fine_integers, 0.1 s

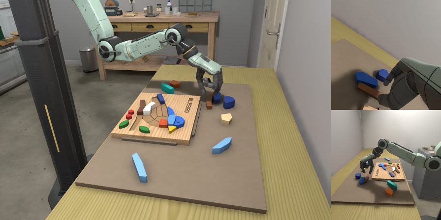R 624 -316 76, 3 -1 -100, 90 -43 3, 14, tips 20 33 149, 20 79 150, 8 52 89, -13 48 79. Base. Camera 390 -1269 509, 5 88 -47, 100 -7 -4
62378,-31630,7640,26325,16635,340,1387,1954,3288,14884,2034,7937,15007,818,5233,8933,-1325,4827,7949,0,0,0

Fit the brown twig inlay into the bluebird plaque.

62397,-31673,7406,26292,16643,345,1409,1947,3214,14893,2011,7959,15009,812,5234,8945,-1328,4837,7896,8,0,-5
